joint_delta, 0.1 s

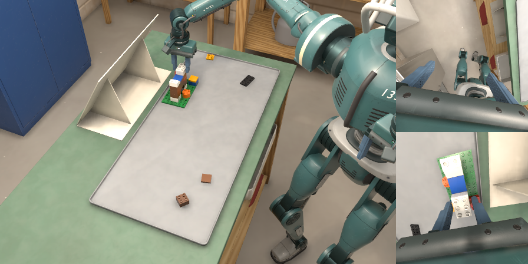R joints 30 104 -59 82 -71 64 -60, 276 -655 113, 1 2 -100, 59 -81 -1, 40. L joints -19 133 56 121 -41 90 -120, 296 192 404, 0 0 -100, 0 -100 0, 110. Torso joints 452. Base. Camera 907 391 1089, -38 -56 -74, -83 56 0

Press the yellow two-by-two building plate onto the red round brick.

R499499502499497502504505 L500501500500500499500500 B500500500
